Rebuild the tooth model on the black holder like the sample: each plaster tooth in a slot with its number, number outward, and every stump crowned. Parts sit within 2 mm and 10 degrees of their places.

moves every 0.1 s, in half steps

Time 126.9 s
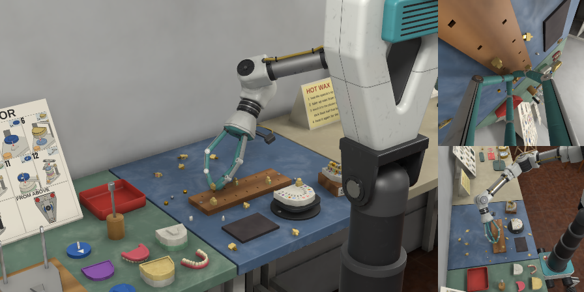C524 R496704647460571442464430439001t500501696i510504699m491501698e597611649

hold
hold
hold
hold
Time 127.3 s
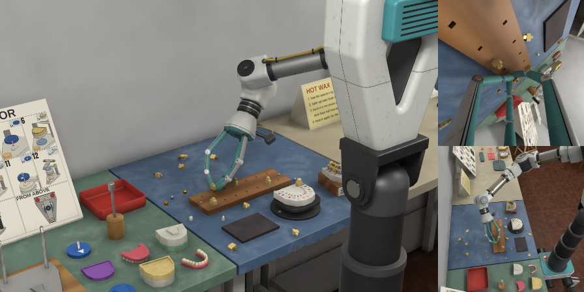C524 R496704647460571442463430439001t500501696i510505699m491500697e597611649

R500496497t500499500i491496497m508500498
R500494497t500501500i490495497
R498494496t500501500
Rm508500498
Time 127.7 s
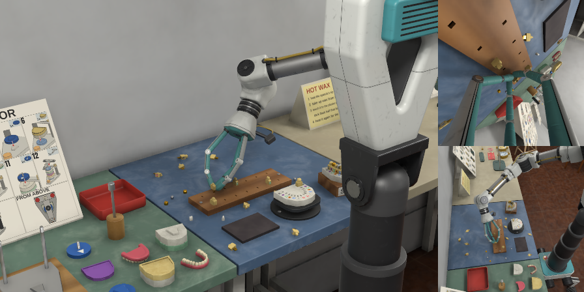C524 R496704647460571442463430439001t500501696i510505699m492500697e598611649

R498496496t500499500i491496496m507501498
R498500496t500498501i493497497m505502499
hold
R500502497
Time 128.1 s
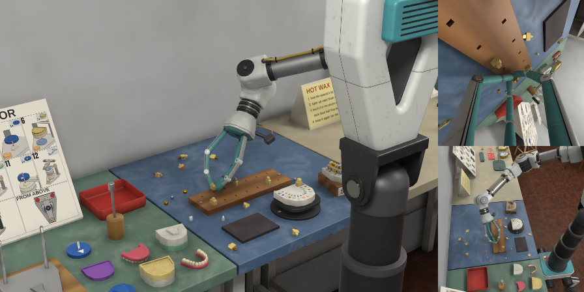C524 R496704647460571443463430439001t500499697i510505699m492500697e597611649

hold
hold
hold
hold
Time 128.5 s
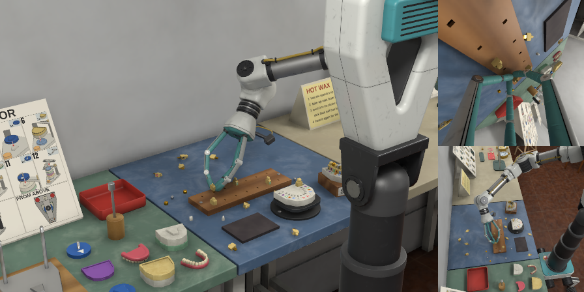C524 R496704647460571443463430439001t500499697i510505699m492500697e597611648

hold
hold
R501500496
R501502496
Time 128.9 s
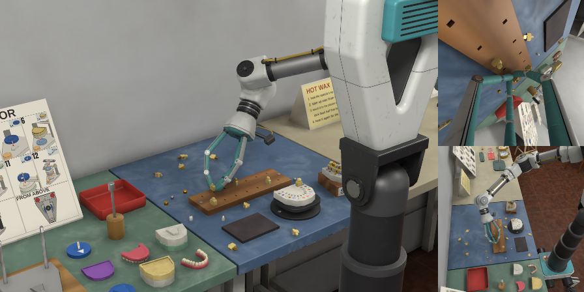C524 R496704647460571443463430439001t500499697i510505699m492500697e597611648

hold
R500502497
R500502497
hold
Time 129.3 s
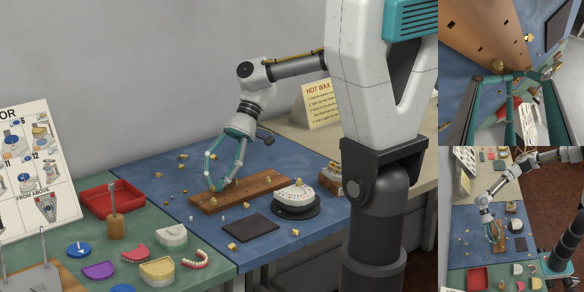C524 R496705647460571442463430439001t500499697i510504699m492500697e597612648

hold
hold
hold
R500500497
hold
